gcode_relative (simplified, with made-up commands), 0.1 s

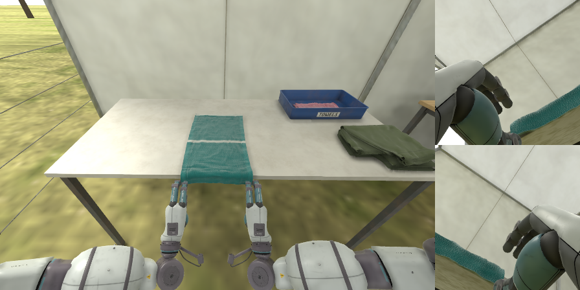R 643 -122 -5, 99 -1 -12, 12 0 99, 49, tips 21 23 153, 30 93 154, 5 93 154. L 645 130 -7, 99 0 -12, -12 0 -99, 47, tips 21 -25 153, 30 -92 155, 6 -92 155. Base. Head 0 39. Camera 235 0 555, 78 0 -63, 0 -100 0

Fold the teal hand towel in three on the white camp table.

T1 G91 G1 X4.0 Y-0.2 Z-1.2 A0.2 B-1.8 C-0.1 S50.8
T2 G91 G1 X3.2 Y-0.3 Z-2.8 A0.0 B-2.0 C-0.2 S50.3
T2 M100 (thumb) 0.5 2.1 0.0
T2 M100 (index) 0.0 -1.3 0.0
T2 M100 (middle) -0.5 -1.4 0.1
